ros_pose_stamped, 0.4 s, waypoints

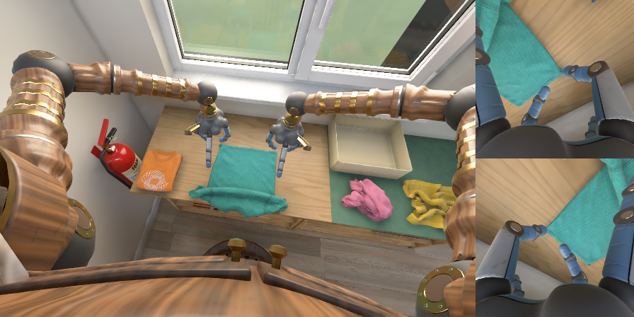R 622 -106 985, -1 2 -100, 2 100 2, 43, tips 0 -35 179, 145 0 159, 0 28 179, -146 0 158. L 621 199 985, -1 -2 -100, -4 100 -2, 47, tips 0 38 179, 146 0 157, 0 -28 179, -146 0 158. Base. Camera 103 11 1811, 46 7 -88, 15 -99 0
right_pose: {position: {x: 0.6221, y: -0.1064, z: 0.9848}, orientation: {x: -0.012, y: -1.000, z: -0.009, w: 0.003}}
right_gripper: {position: 0.0429}
right_thumb: {thumb_x: 0.0000, thumb_y: -0.0350, thumb_z: 0.1793}
right_index: {index_x: 0.1448, index_y: -0.0002, index_z: 0.1587}
right_middle: {middle_x: 0.0001, middle_y: 0.0276, middle_z: 0.1794}
right_ring: {ring_x: -0.1458, ring_y: 0.0001, ring_z: 0.1576}
left_pose: {position: {x: 0.6215, y: 0.1994, z: 0.9852}, orientation: {x: 0.019, y: -1.000, z: 0.008, w: 0.003}}
left_gripper: {position: 0.0465}
left_thumb: {thumb_x: 0.0000, thumb_y: 0.0376, thumb_z: 0.1789}
left_index: {index_x: 0.1460, index_y: 0.0001, index_z: 0.1573}
left_middle: {middle_x: -0.0001, middle_y: -0.0285, middle_z: 0.1788}
left_ring: {ring_x: -0.1460, ring_y: 0.0002, ring_z: 0.1575}
base: {forward: 0.0000, left: 0.0000, turn_left: 0.000}

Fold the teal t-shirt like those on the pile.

right_pose: {position: {x: 0.6523, y: -0.0978, z: 0.9889}, orientation: {x: -0.004, y: -1.000, z: -0.004, w: 0.004}}
right_gripper: {position: 0.0312}
right_thumb: {thumb_x: 0.0000, thumb_y: -0.0265, thumb_z: 0.1778}
right_index: {index_x: 0.1454, index_y: -0.0002, index_z: 0.1583}
right_middle: {middle_x: 0.0001, middle_y: 0.0251, middle_z: 0.1786}
right_ring: {ring_x: -0.1457, ring_y: 0.0001, ring_z: 0.1568}
left_pose: {position: {x: 0.6509, y: 0.1871, z: 0.9886}, orientation: {x: 0.004, y: -1.000, z: 0.005, w: 0.002}}
left_gripper: {position: 0.0256}
left_thumb: {thumb_x: 0.0000, thumb_y: 0.0266, thumb_z: 0.1774}
left_index: {index_x: 0.1446, index_y: 0.0001, index_z: 0.1582}
left_middle: {middle_x: -0.0001, middle_y: -0.0203, middle_z: 0.1764}
left_ring: {ring_x: -0.1446, ring_y: 0.0002, ring_z: 0.1585}
base: {forward: 0.0000, left: 0.0001, turn_left: 0.000}
